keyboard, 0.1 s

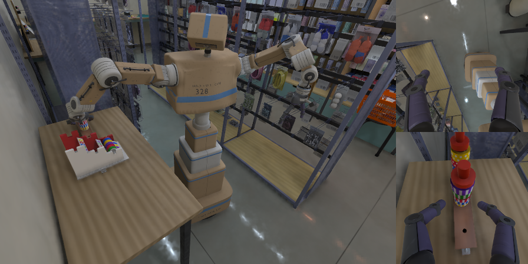R -631 665 943, -37 70 61, 86 0 51, 63, tips 0 -41 146, 0 39 146. L 507 537 860, 0 100 0, -91 0 -42, 126, tips 0 75 146, 0 -74 147. Base. Camera 772, 3 60 80, 100 -5 0

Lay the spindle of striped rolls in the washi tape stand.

R> a2 f3 w4 x7 thumb 0 4 0 index 0 -6 0
